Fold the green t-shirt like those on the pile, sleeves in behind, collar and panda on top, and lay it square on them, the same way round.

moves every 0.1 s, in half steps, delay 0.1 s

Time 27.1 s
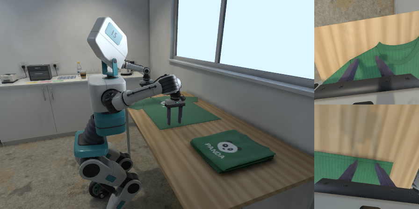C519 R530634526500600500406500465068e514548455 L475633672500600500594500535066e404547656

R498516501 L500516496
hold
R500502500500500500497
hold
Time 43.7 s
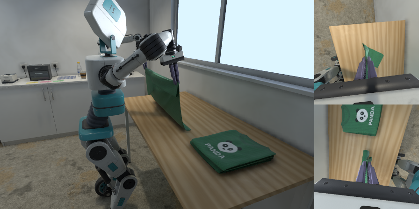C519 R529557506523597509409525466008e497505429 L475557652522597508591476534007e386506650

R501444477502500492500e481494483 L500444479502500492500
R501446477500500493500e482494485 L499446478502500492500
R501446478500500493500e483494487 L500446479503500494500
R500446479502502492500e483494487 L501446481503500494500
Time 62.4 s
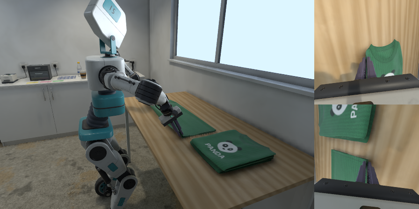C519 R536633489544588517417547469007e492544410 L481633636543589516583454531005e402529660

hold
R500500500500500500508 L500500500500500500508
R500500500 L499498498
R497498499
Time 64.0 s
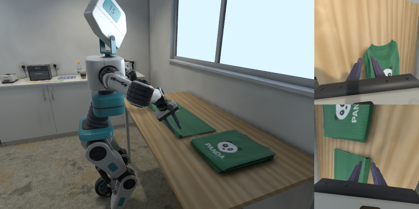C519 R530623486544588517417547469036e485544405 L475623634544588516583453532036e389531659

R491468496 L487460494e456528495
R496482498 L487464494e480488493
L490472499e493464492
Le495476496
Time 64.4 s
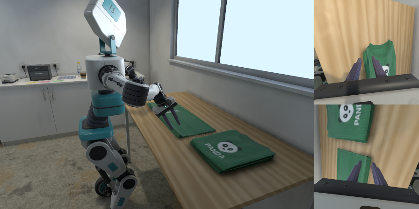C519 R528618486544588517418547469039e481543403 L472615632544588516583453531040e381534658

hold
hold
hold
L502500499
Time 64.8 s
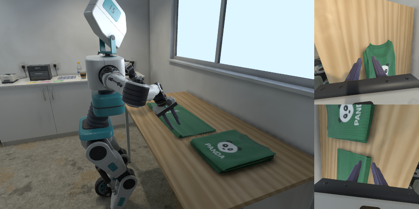C519 R528618486544588517417547469039e481543403 L472614632544589516583453531040e380531657

L503500498 B499500502
R500500504 L503500498500502500500 B499500504
R501500506 L503500498e503498501 B500500506
R503500505500498500500 L506500499e510490501 B500500507
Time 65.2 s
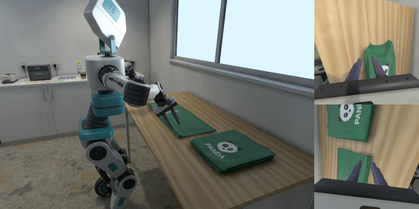C519 R528618487544588517418547469039e482543403 L471614632544588516583453531040e379533657

R503500505 L509500495500502500500e517482502 B500500509
R501498506500498500500 L510498494e522474501 B500500511
R502500508 L512500493500504500500e523474501 B500500513
R504500507 L516500491500506500500 B500500514
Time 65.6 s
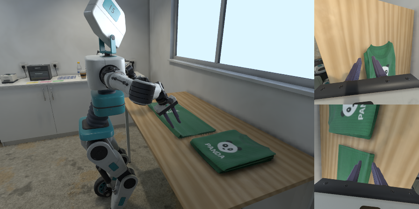C519 R529618492543588519419547465039e487543406 L470614633543588517582453533040e379529657

R501500506500498500500 L519500489 B500500515
R500500504 L523500487500504500500 B500500516
R503500505 L524500486500506500500 B500500518
R503500505500498500500 L524500486500508500500 B500500519
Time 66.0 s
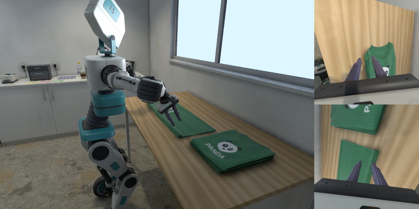C519 R531618499542588521421547460039e494542411 L469614634543589518582453533040e380523656

R500500504 L524500486500508500500e533486502 B500500520
R499500503 L526500485500508500500 B500500520
R499500503 L530500483499508498500 B500500521
R499500503 L531500482499508498500 B500500521
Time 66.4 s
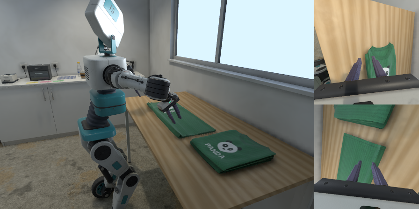C519 R533618507540588524424547455039e501542417 L468614634543589518582453533040e381519654

L531500482500508500500 B500500521
R501500502 L531500482500508500500 B500500521
L531500482500508500500 B500500521
R500500500 L530498483500508500500 B500500520
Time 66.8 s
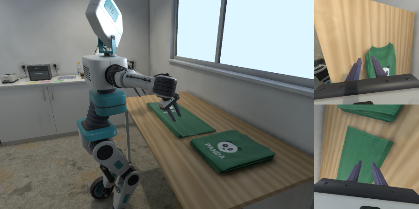C519 R533618516539588527427547450039e508542424 L468614634543589518582453534040e382515652

R499500498 L531498482499508498500 B500500519
R501500497 L531500482499508498500e531498501 B500500519
R501500497 L529500486500508500500e530498499 B500500518
R501500497 L526500485500508500500 B500500517
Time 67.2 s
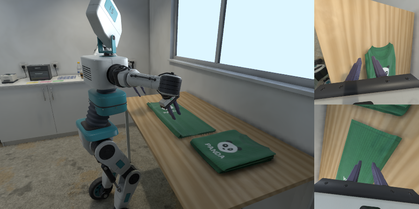C519 R534618523537588529430547446039e514542429 L468614634543588518582453534040e383513650

R500500496 L528500484500508500500 B500500515
R500498496500502500500 L526500485500508500500 B500500514
R500500496 L523500487500506500500 B500500513
R500500496 L521500488500506500500 B500500511
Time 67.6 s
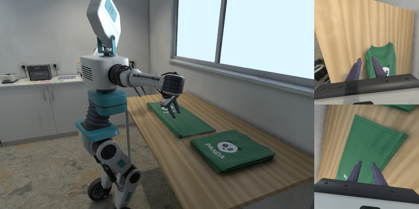C519 R533618527536588530432547443039e518542434 L468614634543589518582454533040e384511648

R499500494 L519500489 B500500509
R500500493500502500500 L517500490499504498500 B500500508
R500500493 L514500492499504498500 B500500506
R500500493500502500500 L511500496500504500500 B500500504
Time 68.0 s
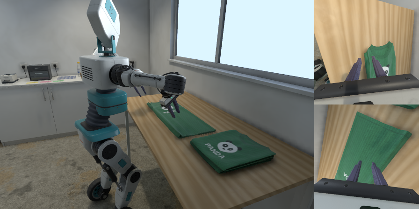C519 R533618530535588531433547442039e519543436 L469614633543588517582453533040e385510647

R500500493 L510498494
R500500493500502500500 L509498495500502500500
R500500493 L505500497
L503502498
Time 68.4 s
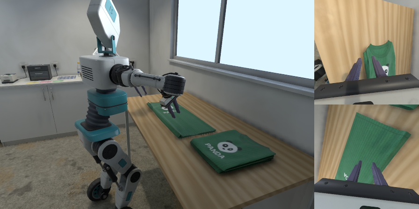C519 R533618528536588531433547443039e519543435 L471614632543588517583453532040e386510646

hold
hold
L500500500
L498500501
L496498509500498500500
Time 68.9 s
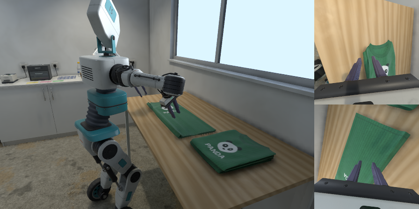C519 R533618528536588531433547443039e518543434 L471614632544588517583453532040e387510646

L493492520502492499500
L487486533504488500500
L479482544504484500500
L472478555503480498500
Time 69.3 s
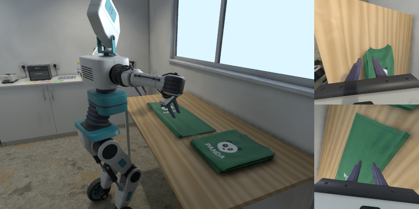C519 R533618528536588531433547443039e518543434 L469612638543588521580453536040e384509646

L465476564503476498500e457486493
L459472569506472499500
L451468572506470499500
L442468572503468498500e438496489
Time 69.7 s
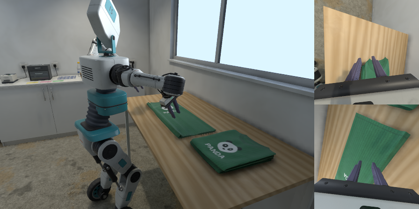C519 R533618528536588531433547443039e518543434 L461606652539586532571450549040e374507645

L437468571502466496500e435498487
L435470567502466496500e435504487
L431474560502468496500e434510485
L429480552501470497500e434516485
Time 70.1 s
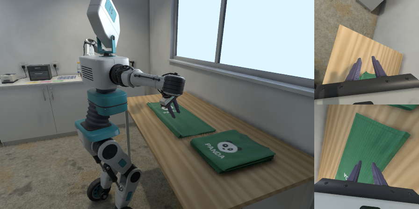C519 R533618528536588531433547443039e518543434 L446599666533585542556447564040e359508642

L430486542498470497500e436524484
L434494533495472496500e438532485
L439500523494476497500e444538486
L449506511493480495500e449544488
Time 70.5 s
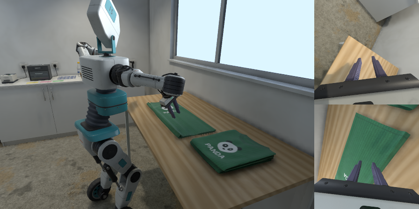C519 R533618528536588531433547443039e518543434 L432597675527585545539447576040e344514638

L460514498490482494500e456552491
L472520488488486495500e468556496
L485524481486490496500e475564500
L498524471484494496500e486564503
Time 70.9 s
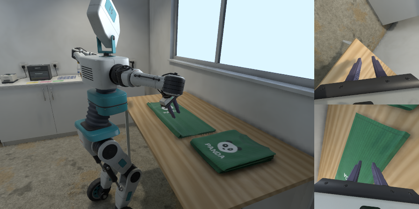C519 R533618528536588531433547443039e518543434 L424600674526587541527453584040e334525636

L511524464484498496500e495564507
L523522459485504497500e505566513
L532518454486508496500
L537514451486510496500e519560517
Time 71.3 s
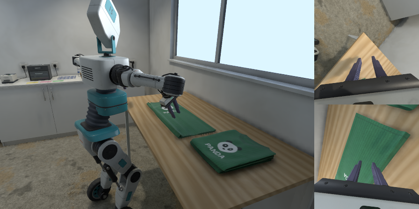C519 R533617528536588531433547443039e518543434 L427605665529591530526462589040e333539637

L541510451489512497500e527554519
L546504451492514498500e537544520
L545502449493518500500e537534520
L541498451494518501500e544524521
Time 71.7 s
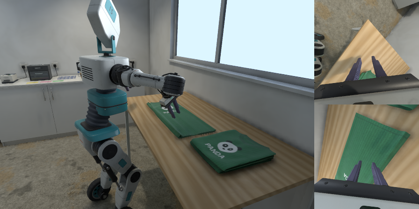C519 R533618528536588531433547443039e518543434 L437607655533592520534469589040e338550641

L538494458497518502500e541516520
L535494461499518503500e540514518
L530494464501516502500e541508516
L525492467502514503500e534506515
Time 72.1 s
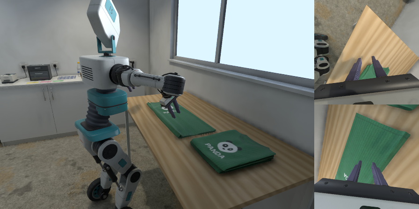C519 R533618528536588531433547443039e518543434 L445606645534593514547471583040e348555646

L521492472502514503500e535504512
L519492477502512503500e528500512
L513494483502510503500e524494509
L511494487501508502500
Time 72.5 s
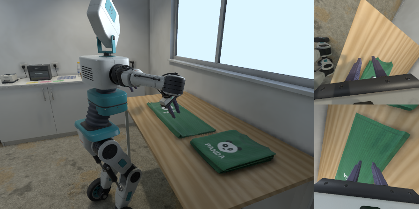C519 R533618528536588531433547443039e518543434 L450604640532594512555471578040e355555649

L508496491501506502500
L503496494
L501498497
hold
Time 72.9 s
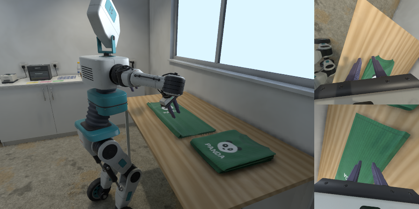C519 R533618528536588531433547443039e518543434 L451603638532594512559471576040e359555650

hold
R505502509498494501500 L510504490500496500500
R509502520494488501503 L519506477498492501500
R511502528492484502500 L525508472498490504500
R512502530492482502504 L526510469496488505503
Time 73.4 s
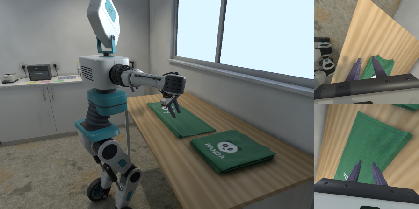C519 R534618530534589530435545439039e520542437 L453604636531594512556471577040e362556651

R513504532492480502500 L529510465497486502500
R514504536492478502500 L531510462497484502504
R516504539490476503500 L534512458496482505500
R518504540490474503504 L537512456494482506500e574514497
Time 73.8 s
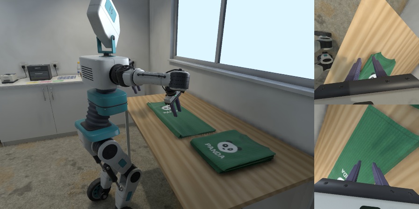C519 R537619537528592529445540427043e526540445 L459606628528595513548475584044e376561652

R519504542489472501500 L540512454495482503500e577512490
R519504545488472502500 L541512451495480503504e579516485
R520504546489470504500 L542514448494478506500e581514481
R522504547489470504505 L544514447494478506500e580502479
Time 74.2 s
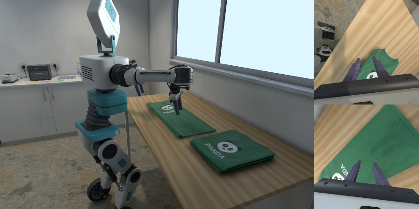C519 R541620547520595526461532414047e531537457 L468609618522597512536480591048e393564650

R521506545488470502500 L546514444493478504500e577494477
R521504548488470502500 L546514444493478504504e574484476
R521504548488470502500 L546514444493478504500e573488470
R521504545488470502504 L546514444493478504500
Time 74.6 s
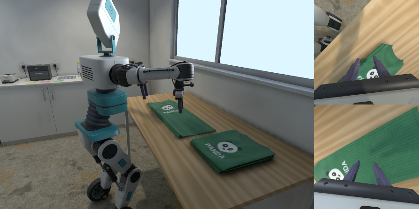C519 R545621557512597520481522404052e535535472 L478612606516598511520486597052e411563645

R521504545488470502500 L545514442493478504500e566504458
R520504544489470501500 L545516442493478504503e562488460
R521502541490472503500 L546514444495478503500e559488457
R520502539490474503503 L545514446495480503500e554500453
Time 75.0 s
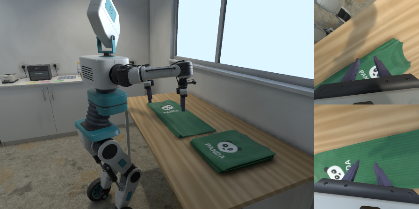C519 R550622569505599512506512401056e536536491 L490616592510599509502491600055e429561634

R517504538489476501500 L544514447493480504500
R516504537491478500500 L540514449493480504503
R516502532492480502500 L539512452495480503500
R516502528494480501500 L538510453495482503500
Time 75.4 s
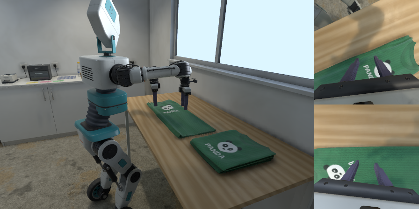C519 R554622576502600505521505402059e535537501 L498619582505600506488495599058e437562626

R512502525494482501500 L537510456495484503500
R510502522496486500503 L534510460497484502503
R507500512497492499500 L529510463496486500500
R504500502 L529508465496486500500
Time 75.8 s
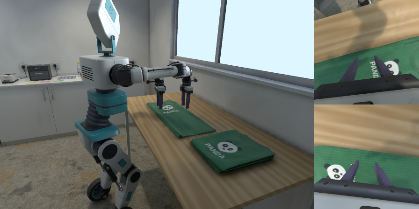C519 R556623582500600501534501406059e532540512 L506621573502600503475497597061e445563615

L526508469497488502500
L522506474498490501500
L513504486
L504500495
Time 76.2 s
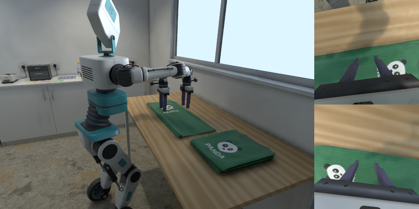C519 R557623582500600500535500406062e532540513 L512623566500600501466499594061e449563606

L500500500
hold
hold
hold
R498510501 L500508500
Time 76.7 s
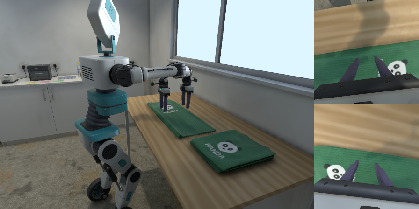C519 R557623582500600500535500406062e532540513 L512623566500600501466500594061e450563606

R498520501 L501518502
R500528500 L501526502
R501530502 L501530502
R499532503 L499534503
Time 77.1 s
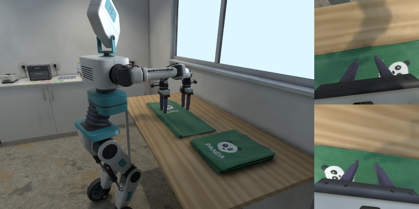C519 R557627582500600500535500406062e531542513 L513627566500600501466500594061e449565606

R499530503 L501532502
R499526503 L501528502
R498522501 L500522500e498504501
R500514500 L500514500
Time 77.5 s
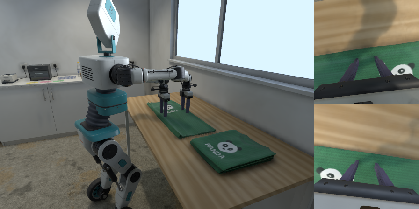C519 R556633583500600500535500406062e531546515 L513634566500600501466500594061e448568605

R500508500 L501506502
R500506500 L500506500
R500508500 L500508500
R500508500 L500508500
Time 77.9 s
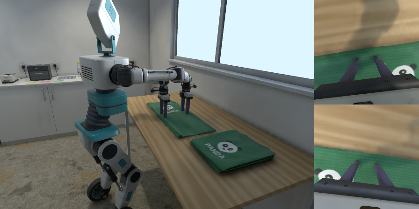C519 R557635583500600500535500406062e531547515 L513636566500600501466500594061e448568605

R500508500500500500497 L500508500
R500508500500500500509 L500508500
R500508500 L500508500
hold
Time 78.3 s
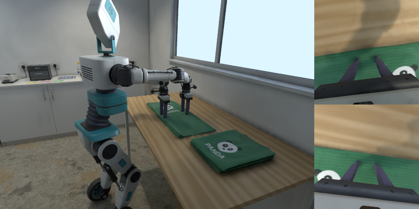C519 R556637583500600500535500406060e530548515 L513637566501600501466500594061e448569605

hold
hold
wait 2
R500506500500500500494 L500506500498500501494
hold
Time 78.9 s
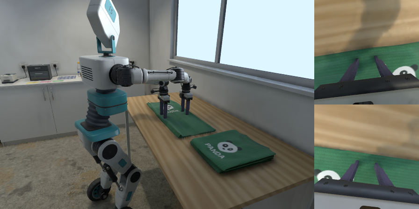C519 R556637583500600500535500406061e530548516 L513637566501600501466500594061e448569605

hold
hold
hold
hold
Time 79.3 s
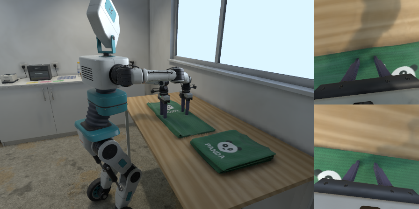C519 R556637583500600500535500406056e530548515 L513637566500600500466500594055e448569605

R502506499500500500494 L500506500500500500494
hold
hold
hold
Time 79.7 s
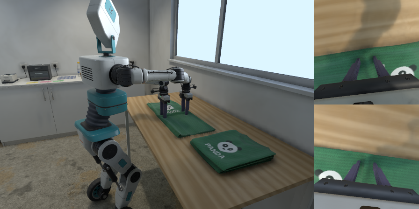C519 R556637583500600501535500406050e530548515 L513637566501600500466500594050e448569605

R502506499498500501494 L498506501500500500494
hold
hold
hold
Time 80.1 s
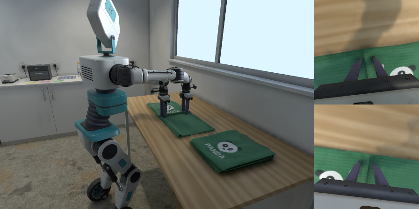C519 R557637583500600500535500406044e530548516 L513637566501600500466500594044e448569605

R500506500500500500494 L500506500501500502494
hold
hold
hold
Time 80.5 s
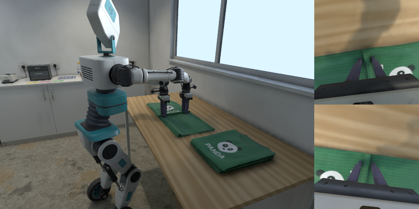C519 R557637583500600500535500406038e530548516 L513637566501600501466500594038e448569605

R501506497500502500495 L499506503498500501494
hold
hold
hold
